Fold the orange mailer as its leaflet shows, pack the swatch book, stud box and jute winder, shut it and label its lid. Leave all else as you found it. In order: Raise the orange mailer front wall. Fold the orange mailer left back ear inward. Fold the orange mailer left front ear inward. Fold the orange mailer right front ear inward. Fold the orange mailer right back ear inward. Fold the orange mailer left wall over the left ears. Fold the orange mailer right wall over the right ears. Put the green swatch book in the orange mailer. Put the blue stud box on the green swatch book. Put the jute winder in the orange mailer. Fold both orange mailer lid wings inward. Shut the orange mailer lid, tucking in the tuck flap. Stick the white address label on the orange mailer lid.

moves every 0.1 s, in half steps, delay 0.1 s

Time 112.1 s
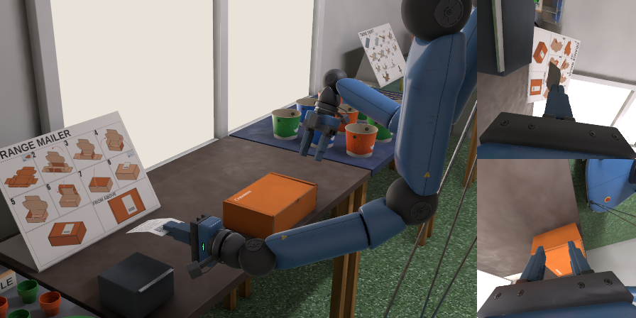C522 R557659643469591471568500427045e633621606 L463654531419502558498400501000e585624503

B501483446
B501483445
B501486452
B501491467
L497502493 B500496486
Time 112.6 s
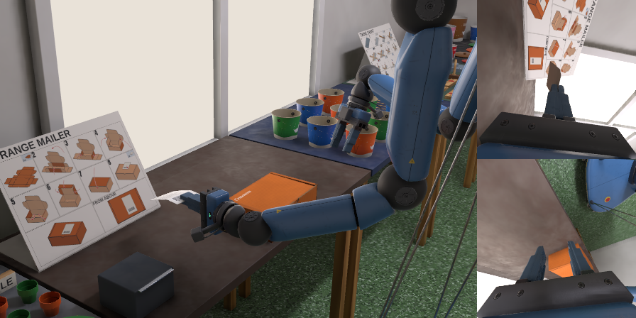C522 R584659663464590477553500415045e650621611 L471654571431502572499400502000e585624519

hold
hold
hold
hold
hold
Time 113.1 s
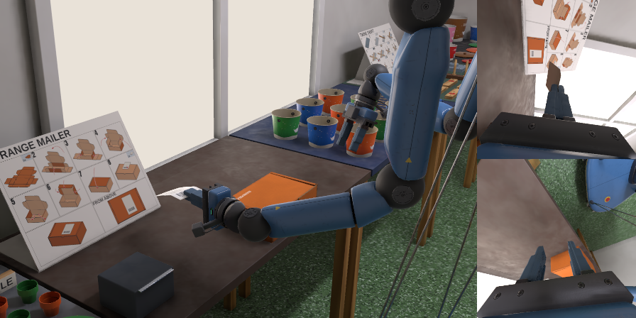C522 R585658662464591478552500415045e651621611 L471654571432502573498400502000e585624519

hold
hold
hold
L518476520503492512500
L539450541507484525500
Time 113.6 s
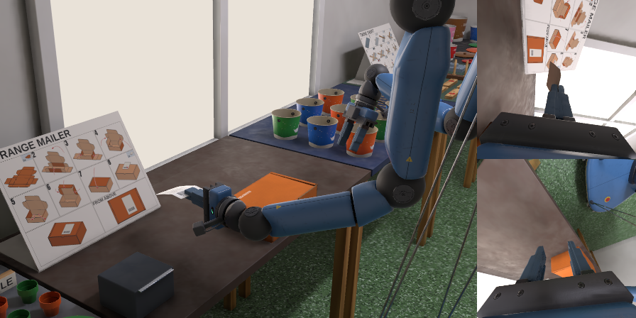C522 R585659663464591478552500415045e651621611 L471653572431501572500400501000e587624518

L553452546508482523500
L554470541506486513500
L555484538503490505500
L557494537503494501500
L562500537503498496500
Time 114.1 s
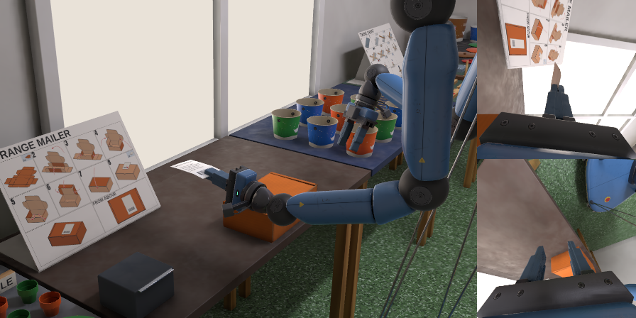C522 R585659663464591478552500415045e651621611 L486644584423488563513401497000e597623511

R500500500500500500485 L564504538499500494500
R481500489502510499500 L572506535498502492500
R452500472501526497500 L577504532502504490500
R431500457502538495500 L583504532502506490500
R421498449502544495500 L592508541501510488500
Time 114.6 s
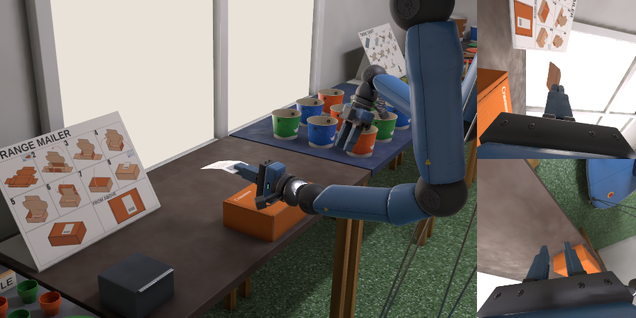C522 R578659659463591483541499409030e650621608 L505646593423493564506400496000e601620500

R416498442502546495500 L600510548499512489500
R417498446502546495500 L598512553499506494500
R419498450502544495500 L589520553498498496500
R417498450500546496500 L570546540496484497500
R414498448499548494500 L550572523492472497500
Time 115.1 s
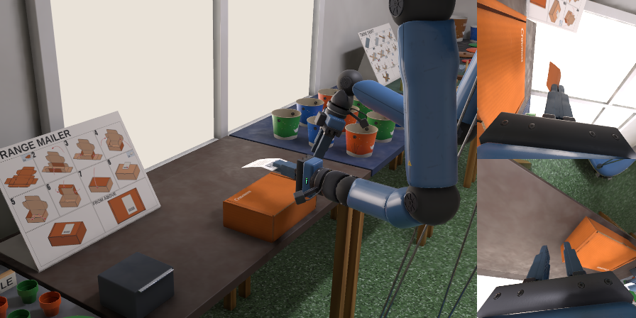C522 R556659645465594501499501400030e642620604 L531650606425499566499400497000e587621496

R413496446497548495500 L529568511489480494500
R413494446496550495500 L510550502488492488500
R416498444495548494500 L499534498488498484500
R418504439497544493500 L499524498490500483500
R427520433497532495500 L500512500494502487500
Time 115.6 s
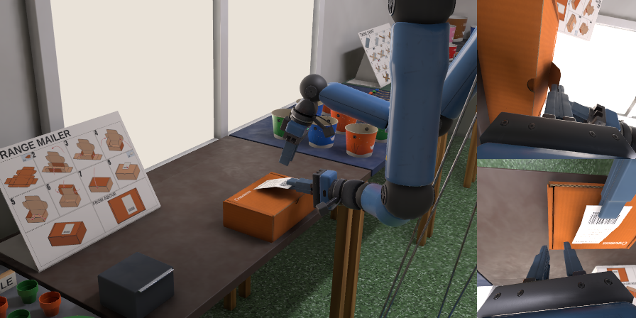C522 R531658630475596512455500411030e620612602 L536665608418513556489401507000e584622503

R438532430498520496500
R465524453
hold
R502500499
hold
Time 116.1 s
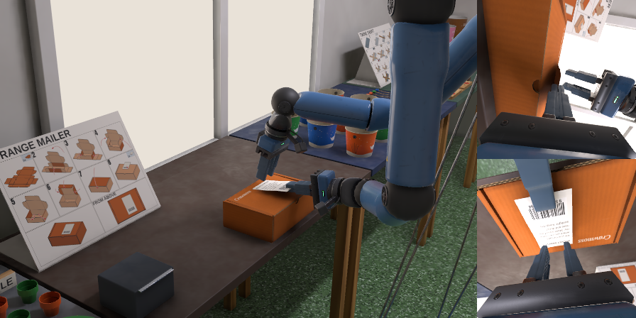C522 R520663618479597515444501417030e612607599 L536666608419517556485402509000e584622502

hold
hold
R498500501 L497500499
R498500501
R498500501 L498500501498498501500
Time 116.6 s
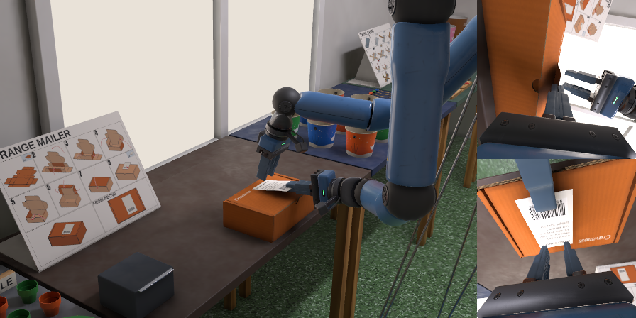C522 R520663619479597515444500417030e612607599 L536666608419517556486401509000e585622502

hold
L500500500500500500500
hold
R499510498 L499502498
R496532497 L498506496
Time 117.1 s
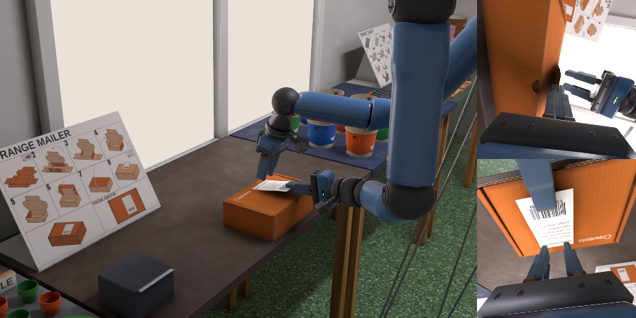C522 R520664619479597515444500417030e612607599 L536666608419517556486402510000e585622503

R496542497 L497508495
R497534499
R499520498 L500498500500500500513
R502512499 L500494500
L500492500
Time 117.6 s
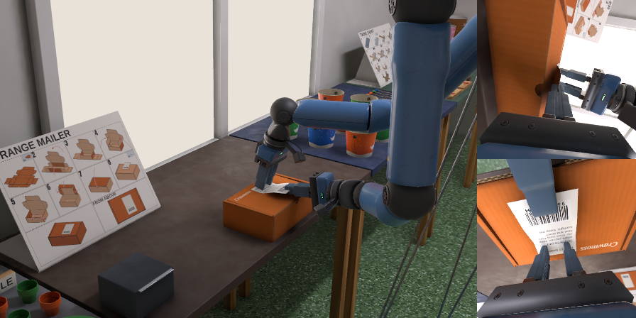C522 R519670618478597515444500417030e611606599 L535667607419517555486401510000e585622502

hold
L517496490
L547490469
R505506497 L550486446501500502517
R515494491 L511486424504500505500
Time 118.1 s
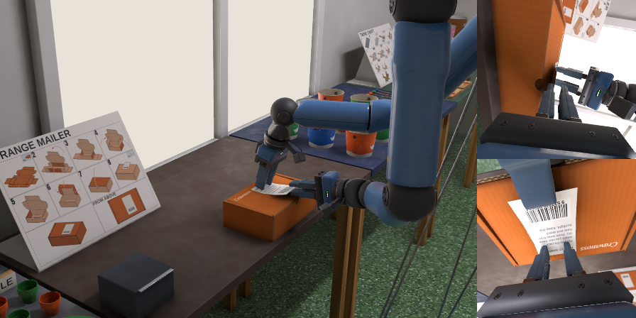C522 R519670618478597515444500417030e611606599 L542665602419517556486401510020e582621496

R529490482 L474486415506500508500
R538492473 L459488413506500508500
R537504476 L456490417506500508500
R521512488 L457490427506500508500
R505516497 L460492437504500509500
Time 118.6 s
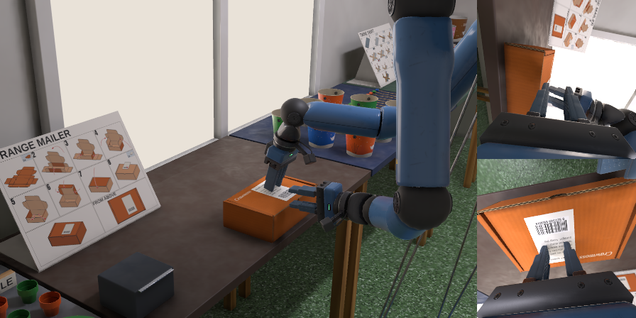C522 R527670613479597515444500417030e619612596 L534662580418509556492400505030e590614478

R500512500 L465496450503500507500
L474498464
L477498471502500504500
R501512502 L477496471
L479496470502500504500
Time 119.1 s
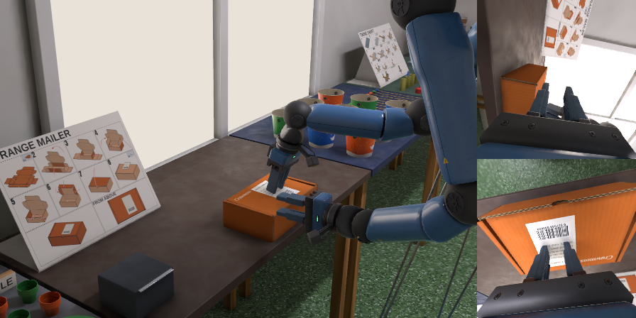C522 R527670613478597515444500417030e619612596 L526660568418503557497400502030e611611482

R505504497 L484498476
R515494491 L491502491
R529488482 L497500499
R540492472
R536506474
